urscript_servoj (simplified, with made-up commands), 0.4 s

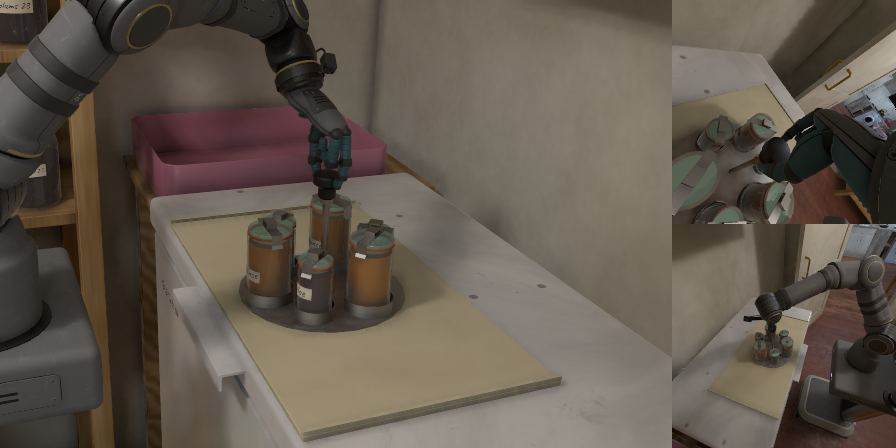R joints -157 -36 -119 89 -64 94 124, 499 57 180, 1 0 -100, 21 -98 0, 21, tips 12 16 104, 13 62 105, 5 37 53. Torso joints 553. Base. Camera 71 -927 562, 38 84 -39, 92 -39 5
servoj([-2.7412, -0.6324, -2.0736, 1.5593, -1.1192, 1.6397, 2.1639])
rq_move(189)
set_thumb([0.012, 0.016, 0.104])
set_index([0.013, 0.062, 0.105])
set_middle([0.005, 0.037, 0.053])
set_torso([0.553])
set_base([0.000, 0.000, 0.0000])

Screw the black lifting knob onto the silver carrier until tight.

servoj([-2.6712, -0.5903, -2.0262, 1.6383, -1.1442, 1.5483, 2.0702])
rq_move(174)
set_thumb([0.012, 0.014, 0.104])
set_index([0.013, 0.066, 0.105])
set_base([0.000, 0.000, 0.0002])
